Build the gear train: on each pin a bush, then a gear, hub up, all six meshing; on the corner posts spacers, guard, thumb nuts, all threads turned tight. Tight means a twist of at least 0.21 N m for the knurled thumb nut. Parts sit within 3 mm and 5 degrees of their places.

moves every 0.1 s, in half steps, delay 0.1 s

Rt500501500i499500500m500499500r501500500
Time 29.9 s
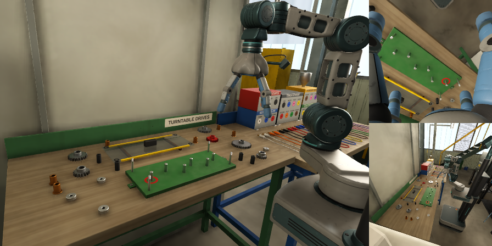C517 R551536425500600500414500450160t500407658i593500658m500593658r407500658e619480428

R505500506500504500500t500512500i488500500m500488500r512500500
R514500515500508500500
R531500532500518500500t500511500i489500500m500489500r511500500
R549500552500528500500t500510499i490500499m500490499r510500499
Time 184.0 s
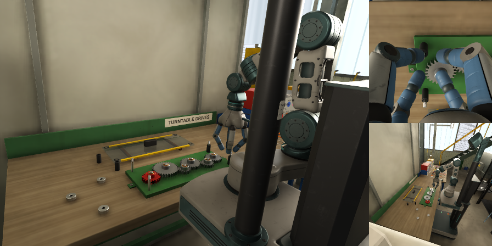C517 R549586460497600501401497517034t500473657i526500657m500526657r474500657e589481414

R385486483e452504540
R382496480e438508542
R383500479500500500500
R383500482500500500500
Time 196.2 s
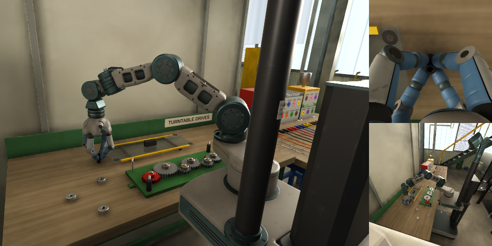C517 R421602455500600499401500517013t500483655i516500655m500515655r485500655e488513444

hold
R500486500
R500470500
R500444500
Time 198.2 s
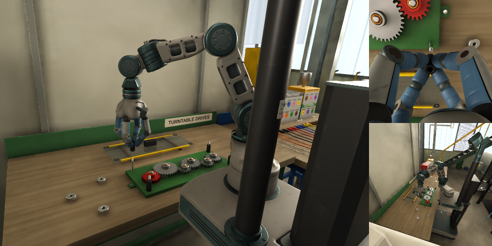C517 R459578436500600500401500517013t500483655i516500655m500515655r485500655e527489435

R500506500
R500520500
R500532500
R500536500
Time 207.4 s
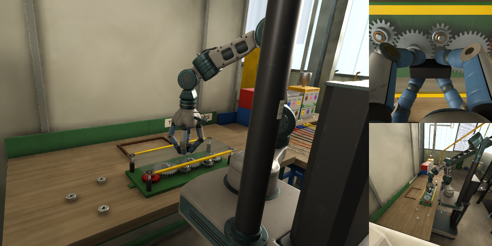C517 R506586448500600501401500516028t500477656i523500656m500523656r477500656e565482432

R502514501
R502514501
R500512500
R500512500
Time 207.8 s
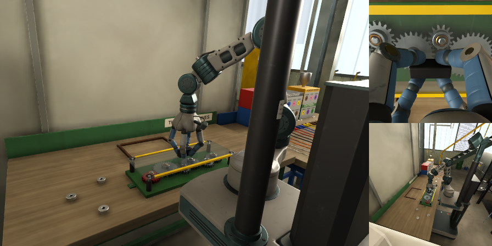C517 R506590448499600500401499517027t500477656i523500656m500523656r477500656e563482432

R500510500
R500508500
hold
hold
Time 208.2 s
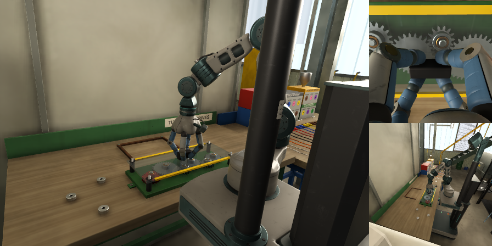C517 R506592448499600500401499517027t500477656i523500656m500523656r477500656e562483433

hold
R500500500500498500500t500512494i479500489m500479489r520500489
Rt500504498i493500497m500493497r507500497
Rt500499500i501500500m500501500r499500500
R500496500t500497500i503500500m500503500r497500500
R500486500t500495500i505500500m500505500r495500500
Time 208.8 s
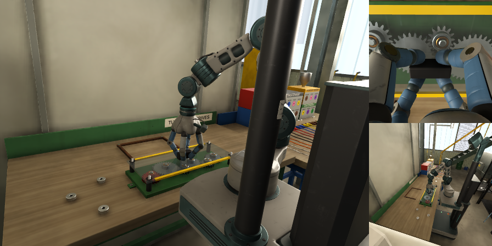C517 R506592448499600500401499516030t500475656i524500656m500524657r476500656e562483433

R498472499t500493500i507500500m500507500r493500500
R481452492500496500500t500493501i507500500m500507500r493500500
R460442484498490499500i505500501r495500501
R432454474498482499500t500498501
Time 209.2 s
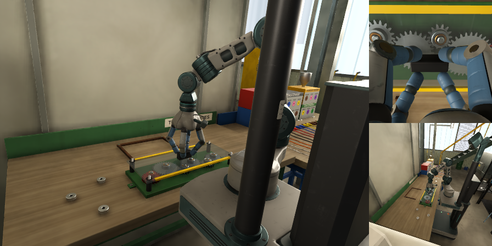C517 R505587448499600500401499515043t500468656i531500657m500531657r469500657e564482432

R411474467500476500500
R400490461501476498500
R397498462501480498500
R397500462500480500500
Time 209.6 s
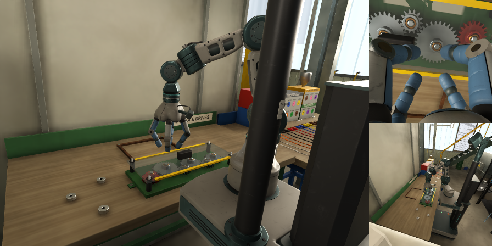C517 R489580441500600500400500501048t500466657i534500658m500534657r466500657e553483434

R398500460499480502500
R398500460500482503500e414526493
R400502461500482503500e414530491
R400502461499480502500
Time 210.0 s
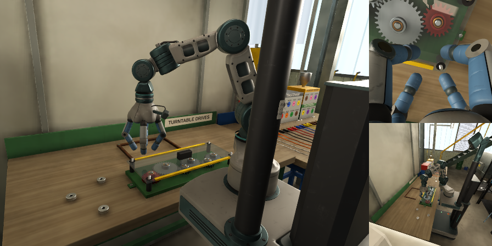C517 R467580433500600500401500487048t500466657i534500658m500534657r466500658e534487434

R399506463499478502500
R402518463502476501500
R409534463502474501500
R429554472500478503500
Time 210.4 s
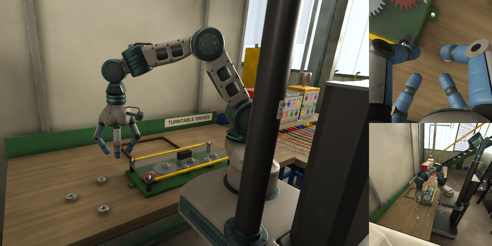C517 R447582425501600500404500472048t500466657i534500658m500534657r466500658e514493432

R451568483499484502500
R476558493499488502500
R492540497500492503500
R500520500
